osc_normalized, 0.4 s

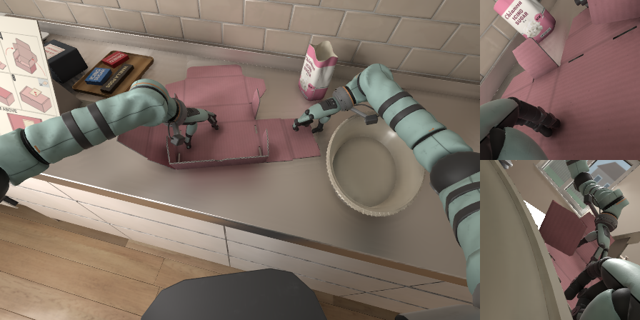R 518 -249 9, -3 34 -94, -10 94 34, 33, tips 13 8 91, 13 69 92, 5 37 63. L 533 40 13, 2 -2 -100, -63 78 -3, 81, tips 13 9 102, 18 -89 104, 3 -90 105. Base. Head -7 50. Camera 119 -10 486, 56 -8 -83, -12 -99 1

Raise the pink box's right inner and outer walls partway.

[-0.002, 0.005, 0.043, 0.120, 0.014, -0.003, 0.24, 0.003, 0.008, 0.003, 0.000, 0.000, 0.000, 0.000, 0.000, 0.000, 0.000, -0.003, 0.000, 0.000, 0.000, 0.000, -1.00, 0.000, 0.000, 0.000, 0.000, 0.000, 0.000, 0.009, -0.004, -0.003, 0.000, 0.000, 0.000, 0.000, 0.000]
